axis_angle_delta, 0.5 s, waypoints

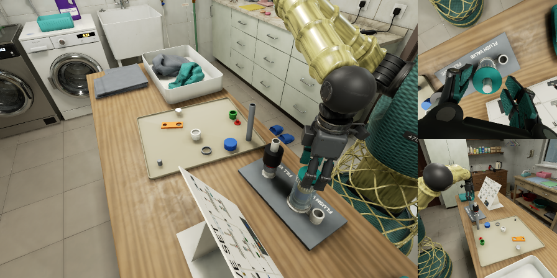R 684 -102 161, 1 0 -100, 80 61 1, 69. Camera 1102 39 612, -43 -60 -67, -79 61 -3

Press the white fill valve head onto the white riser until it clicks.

position: 0.4 -2.8 4.1; rotation: -0.14 0.91 0.39 0.1; gripper: 5.1
